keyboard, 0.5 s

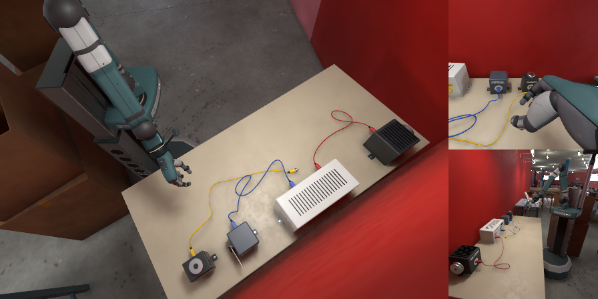R -215 831 292, 50 87 0, -1 1 -100, 17, tips 15 25 124, 15 69 126, 6 43 74. Base. Camera 1844, -9 90 43, 100 10 0

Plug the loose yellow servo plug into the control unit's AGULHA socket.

> d103 f33 w13 k1 q6 l7
